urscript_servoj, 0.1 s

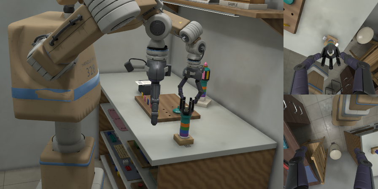R joints 135 40 -106 124 -83 35 81, 313 -266 354, 0 0 -100, 0 100 0, 126, tips 0 -74 146, 0 74 147. L joints 108 12 -128 63 -66 32 -79, 495 232 209, -2 -3 -100, 76 -65 0, 50, tips 0 33 146, 0 -33 146. Torso joints 537. Base. Camera 269 -1119 701, 1 94 -34, 100 1 5
servoj([2.3541, 0.7008, -1.8468, 2.1594, -1.4492, 0.6095, 1.4149]) # right
rq_move(0) # right
set_thumb([0.000, -0.074, 0.146]) # right
set_index([0.000, 0.074, 0.147]) # right
servoj([1.8901, 0.2102, -2.2284, 1.0984, -1.1557, 0.5605, -1.3723]) # left
rq_move(154) # left
set_thumb([0.000, 0.033, 0.146]) # left
set_index([0.000, -0.033, 0.146]) # left
set_torso([0.537])
set_base([0.000, 0.000, 0.0000])

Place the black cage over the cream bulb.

servoj([1.8856, 0.2120, -2.2286, 1.0993, -1.1522, 0.5564, -1.3718]) # left
rq_move(184) # left
set_thumb([0.000, 0.014, 0.141]) # left
set_index([0.000, -0.006, 0.138]) # left
